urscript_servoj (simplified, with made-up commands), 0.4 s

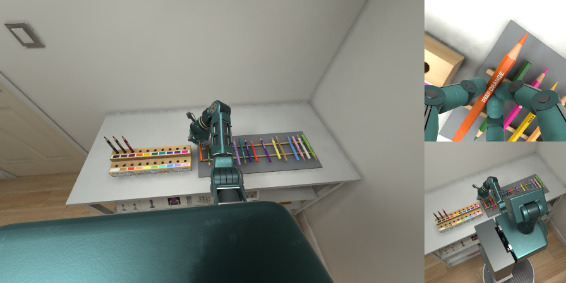R joints -87 47 63 44 -101 92, 25 568 88, -4 18 -98, 100 6 -3, 8, tips 0 -20 153, 8 4 152, -8 4 153. Torso joints 569. Base. Head 85 52. Camera 37 75 717, 5 61 -79, 100 -9 0
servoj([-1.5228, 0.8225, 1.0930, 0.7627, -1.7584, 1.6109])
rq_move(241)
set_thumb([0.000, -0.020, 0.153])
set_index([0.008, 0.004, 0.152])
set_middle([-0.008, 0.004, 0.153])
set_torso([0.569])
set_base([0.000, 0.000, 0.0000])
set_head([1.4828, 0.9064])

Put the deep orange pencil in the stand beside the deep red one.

servoj([-1.5672, 0.6396, 1.5294, 0.7747, -1.6880, 1.4275])
rq_move(255)
set_thumb([0.000, -0.012, 0.150])
set_index([0.005, 0.003, 0.151])
set_middle([-0.004, 0.003, 0.151])
set_head([1.4812, 0.9071])
